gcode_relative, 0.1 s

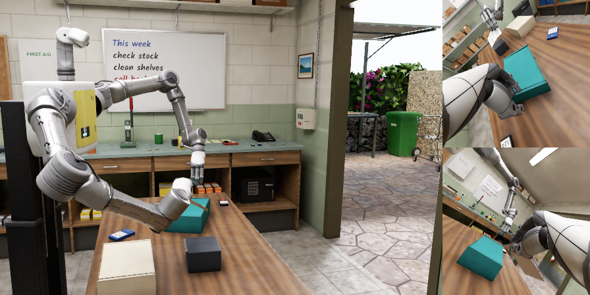R 516 -133 197, 3 74 -67, 3 67 74, 0, tips 18 45 134, 25 58 135, 6 57 135, -11 55 131. L 523 298 143, -2 4 -100, -9 99 5, 30, tips 15 -28 134, 25 -74 135, 7 -74 135, -12 -75 131. Base. Camera 686 -1429 619, -2 98 -17, 100 2 0

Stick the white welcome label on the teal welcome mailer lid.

T1 G91 G1 X-4.5 Y22.0 Z1.2 A-0.4 B0.0 C-0.5 S0.0
T2 G91 G1 X0.0 Y0.0 Z0.0 A0.0 B0.0 C0.0 S29.8
